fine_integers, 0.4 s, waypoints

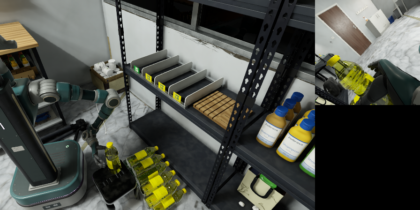R -108 -391 337, -53 -84 -14, -85 53 0, 96, tips 15 -12 123, 21 106 124, 4 106 125, -13 107 121, -28 104 102. Base. Camera -889 -469 1360, 74 -22 -64, -27 -96 1
-10785,-39057,33721,8609,-15487,7403,9600,1491,-1221,12290,2068,10574,12418,412,10626,12544,-1287,10706,12133,-2792,10429,10226,0,0,0

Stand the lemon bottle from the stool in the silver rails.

-9817,-40059,35150,4384,-16708,3793,9600,1493,-1245,12335,2054,10592,12397,413,10644,12542,-1277,10638,12133,-2761,10477,10225,-45,27,-1
